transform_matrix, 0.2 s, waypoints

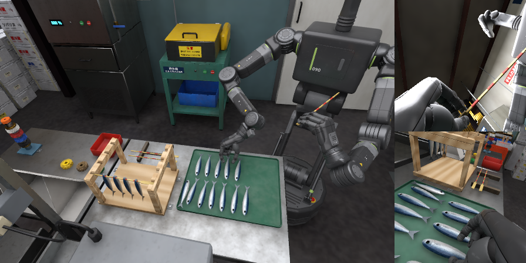R 563 -221 49, 39 18 -90, 43 -90 0, 16, tips 15 25 124, 15 69 125, 7 43 74, -10 40 66, -22 39 59. L 456 25 331, -40 -90 -17, 25 7 -97, 0, tips 16 -40 124, 20 -55 126, 4 -51 125, -13 -46 121, -28 -49 109. Base. Camera 1167 105 876, -57 -46 -68, -58 81 -7
right matrix: 0.816 0.431 0.385 0.563 0.390 -0.903 0.182 -0.221 0.426 0.002 -0.905 0.049; gripper: 0.016; thumb: 0.015 0.025 0.124; index: 0.015 0.069 0.125; middle: 0.007 0.043 0.074; ring: -0.010 0.040 0.066; little: -0.022 0.039 0.059
left matrix: -0.882 0.248 -0.401 0.456 0.430 0.071 -0.900 0.025 -0.195 -0.966 -0.169 0.331; gripper: 0.000; thumb: 0.016 -0.040 0.124; index: 0.020 -0.055 0.126; middle: 0.004 -0.051 0.125; ring: -0.013 -0.046 0.121; little: -0.028 -0.049 0.109
base: 0.000 0.000 0.000

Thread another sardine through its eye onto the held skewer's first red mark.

right matrix: 0.816 0.431 0.385 0.562 0.390 -0.902 0.183 -0.221 0.426 0.001 -0.904 0.021; little: -0.021 0.039 0.059
left matrix: -0.882 0.254 -0.397 0.457 0.427 0.072 -0.901 0.024 -0.200 -0.964 -0.172 0.330; thumb: 0.015 -0.054 0.119; index: 0.021 -0.045 0.121; middle: 0.004 -0.048 0.124; ring: -0.012 -0.045 0.120; little: -0.028 -0.050 0.109
base: 0.000 0.001 0.000
